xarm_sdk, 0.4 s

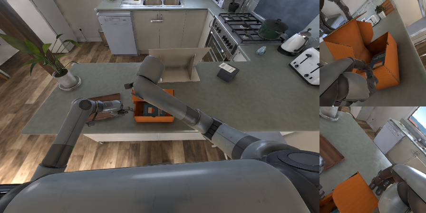R 490 49 228, -3 -1 -100, 95 32 -3, 53, tips 17 12 123, 27 82 125, 6 81 125, -16 81 121. L 451 199 73, 9 -23 -97, -36 90 -25, 0, tips 35 -77 94, 30 -110 121, 6 -40 65, -13 -38 60. Base. Head -4 57. Camera 117 -6 651, 54 -3 -84, -7 -100 0
right.set_servo_cartesian([490.2, 48.5, 227.6, -178.0, 0.2, 108.5])
right.set_gripper_position(470)
right.move_thumb(17.2, 11.8, 123.5)
right.move_index(26.8, 82.0, 124.6)
right.move_middle(5.6, 80.8, 124.8)
right.move_ring(-15.6, 81.0, 121.3)
left.set_servo_cartesian([451.3, 199.1, 72.5, -165.6, 0.0, -158.1])
left.set_gripper_position(0)
left.move_thumb(35.3, -77.3, 94.3)
left.move_index(29.5, -110.1, 120.5)
left.move_middle(5.6, -39.9, 64.9)
left.move_ring(-13.0, -37.6, 59.5)
base.move(0.0, 0.0, 0.0)
head.move(-3.8, 57.3)

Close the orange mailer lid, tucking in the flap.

right.set_servo_cartesian([460.3, 50.9, 187.4, -173.8, 0.2, 108.5])
right.set_gripper_position(469)
right.move_thumb(17.2, 11.3, 123.4)
right.move_index(26.7, 80.7, 124.7)
right.move_middle(5.6, 81.0, 124.8)
right.move_ring(-15.7, 80.8, 121.3)
left.set_servo_cartesian([451.3, 202.7, 64.2, -167.8, 0.0, -157.9])
left.move_thumb(35.3, -77.3, 94.2)
left.move_index(27.5, -91.5, 125.6)
left.move_middle(5.6, -39.9, 64.8)
left.move_ring(-12.5, -37.0, 60.2)
